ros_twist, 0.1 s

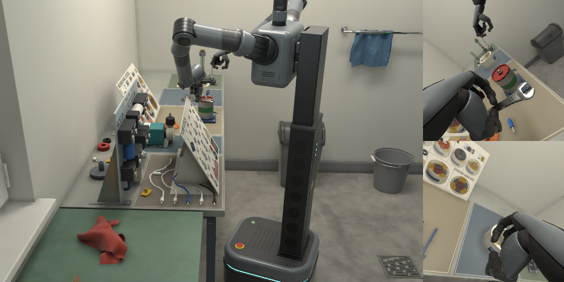R 479 -419 222, 0 0 -100, 100 0 0, 7, tips 17 30 108, 25 63 109, 6 44 75, -13 40 67. L 440 -7 170, 9 -10 -99, -37 92 -13, 2, tips 18 -32 109, 25 -55 109, 6 -45 64, -14 -43 56. Base. Camera -447 2035 949, 34 -85 -41, -93 -37 1

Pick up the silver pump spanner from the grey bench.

right_twist: {linear: {x: 0.000, y: 0.000, z: 0.000}, angular: {x: 0.00, y: 0.00, z: 0.00}}
right_gripper: {position: 0.007}
right_thumb: {thumb_x: 0.000, thumb_y: 0.000, thumb_z: 0.000}
right_index: {index_x: 0.000, index_y: 0.000, index_z: 0.000}
right_middle: {middle_x: 0.000, middle_y: 0.000, middle_z: 0.000}
right_ring: {ring_x: 0.000, ring_y: 0.000, ring_z: 0.000}
left_twist: {linear: {x: -0.006, y: -0.045, z: -0.049}, angular: {x: -0.02, y: 0.01, z: 1.29}}
left_gripper: {position: 0.000}
left_thumb: {thumb_x: 0.000, thumb_y: 0.000, thumb_z: 0.000}
left_index: {index_x: 0.000, index_y: 0.000, index_z: 0.000}
left_middle: {middle_x: 0.000, middle_y: 0.000, middle_z: 0.000}
left_ring: {ring_x: 0.000, ring_y: 0.000, ring_z: 0.000}
cmd_vel: {linear: {x: 0.000, y: 0.000}, angular: {z: 0.00}}
